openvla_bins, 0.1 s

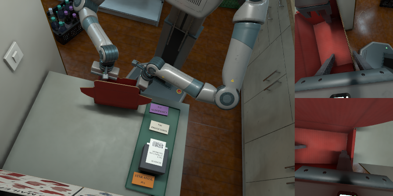R -246 -55 1148, -29 55 78, -95 -26 -17, 0. L -85 -46 1181, -48 39 79, 20 -82 53, 76. Base. Camera 1909, 15 -43 -89

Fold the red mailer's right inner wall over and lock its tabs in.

128 128 128 128 128 128 0 128 128 128 128 128 128 150 128 128 128
